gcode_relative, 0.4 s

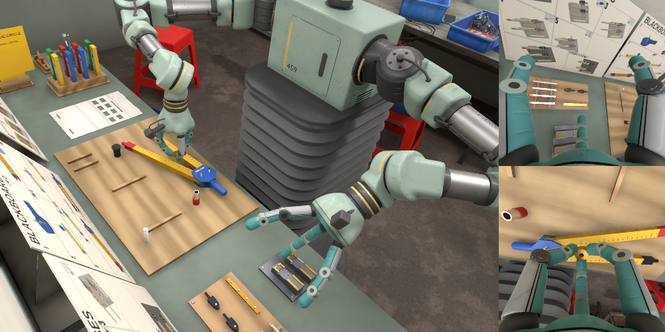R 409 -139 884, 1 0 -100, -30 -95 0, 16, tips 0 -16 146, 14 8 146, -14 7 146. L 517 341 1039, 78 -25 -57, 32 -63 71, 142, tips 0 82 147, 71 -41 147, -71 -41 147. Base. Camera 855 556 1586, -54 -51 -67, -74 66 10

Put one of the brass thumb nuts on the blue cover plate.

T1 G91 G1 X-20.0 Y47.4 Z-2.5 A0.1 B-0.2 C34.5 S1.4
